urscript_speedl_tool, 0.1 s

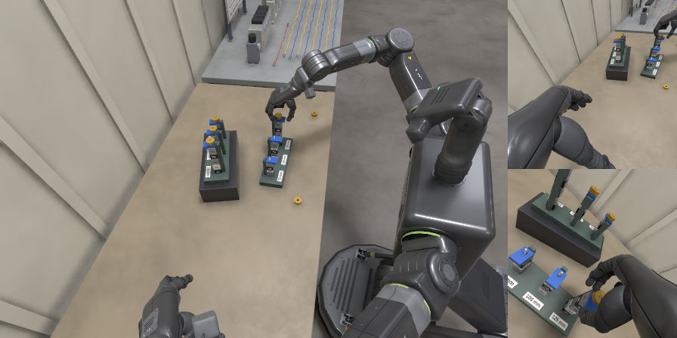R 43 695 796, 0 100 1, -100 0 9, 34, tips 15 22 124, 23 71 125, 7 71 126, -10 40 66, -22 39 60. L -135 537 134, 34 90 25, 60 0 -80, 96, tips 15 12 123, 21 -106 124, 4 -106 125, -13 -107 122, -28 -104 102. Base. Camera 871, -6 77 63, 100 8 0

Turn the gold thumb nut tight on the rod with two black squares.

speedl(in_tool([-0.066, 0.038, 0.006, -0.02, 0.07, -0.10]), a=5) # right
rq_move(167) # right
set_thumb([0.000, 0.000, 0.000]) # right
set_index([0.000, 0.000, 0.000]) # right
set_middle([0.000, 0.000, 0.000]) # right
set_ring([0.000, 0.000, 0.000]) # right
set_little([0.000, 0.000, 0.000]) # right
speedl(in_tool([0.004, -0.010, 0.001, 0.00, 0.00, 0.00]), a=5) # left
rq_move(0) # left
set_thumb([0.000, 0.000, 0.000]) # left
set_index([0.000, 0.000, 0.000]) # left
set_middle([0.000, 0.000, 0.000]) # left
set_ring([0.000, 0.000, 0.000]) # left
set_little([0.000, 0.000, 0.000]) # left
set_base([0.000, 0.000, 0.00])
